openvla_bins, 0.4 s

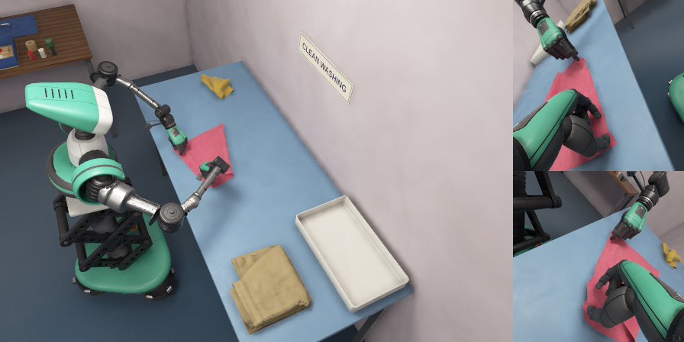R -234 43 1874, -1 64 77, -63 -60 49, 20, tips 15 23 124, 15 72 126, 6 44 74, -10 40 66, -22 39 60. L -406 -103 2020, -2 62 78, -67 -59 45, 19, tips 15 -23 124, 15 -70 125, 7 -44 74, -10 -40 65, -21 -39 60. Base. Camera 2320, 2 -63 -77

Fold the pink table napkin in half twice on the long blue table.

128 128 128 128 128 128 52 128 128 128 128 128 128 128 128 128 128 128 128 128 128 128 128 128 128 128 128 128 20 129 125 128 129 131 128 128 128 124 128 129 125 128 128 125 128 128 128
